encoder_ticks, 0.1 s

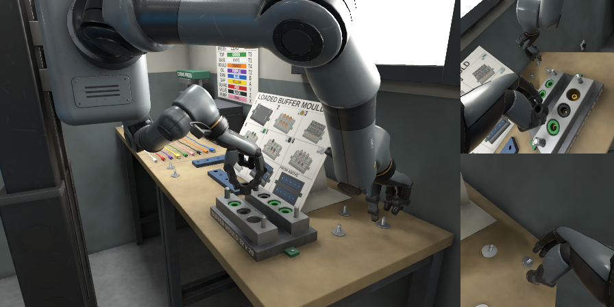R joints 68 70 -111 94 4 -18 106, 616 -261 46, 8 5 -100, 98 18 9, 40, tips 17 19 124, 26 75 125, 6 75 125, -13 40 67. L joints 10 9 -75 118 -22 -92 58, 332 -113 108, 3 -1 -100, -96 29 -4, 21, tips 17 -26 123, 25 -63 124, 6 -64 124, -13 -42 57. Torso joints 710. Base. Camera 55 -765 409, 33 89 -30, 94 -35 -3
2821,2839,783,3115,2099,1847,3249,40,17,19,124,26,75,125,6,75,125,-13,40,67,2167,2156,1198,3395,1798,999,2711,21,17,-26,123,25,-63,124,6,-64,124,-13,-42,57,710,0,0,2048

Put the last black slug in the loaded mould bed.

2821,2839,783,3115,2098,1847,3249,40,17,19,124,26,75,125,6,75,125,-13,40,66,2192,2077,1170,3303,1805,1010,2723,6,18,-38,120,25,-57,122,6,-58,122,-13,-41,57,711,0,0,2048
